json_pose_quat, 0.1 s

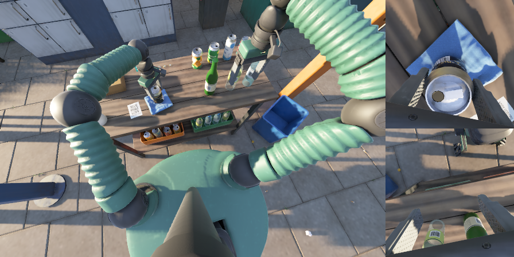R 384 -311 1111, -1 0 -100, 0 100 0, 88. L 579 56 902, 0 0 -100, -71 70 0, 67. Base. Camera 87 -17 1511, 35 -10 -93, -28 -96 0
{"right": {"position": [0.384, -0.311, 1.111], "rotation": [0.003, 0.000, -1.000, 0.001], "gripper": 0.088}, "left": {"position": [0.579, 0.056, 0.902], "rotation": [0.001, -0.385, 0.923, -0.002], "gripper": 0.067}, "base": [0.000, 0.000, 0.000]}

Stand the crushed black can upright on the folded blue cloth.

{"right": {"position": [0.384, -0.311, 1.110]}, "left": {"position": [0.578, 0.056, 0.897], "gripper": 0.063}}
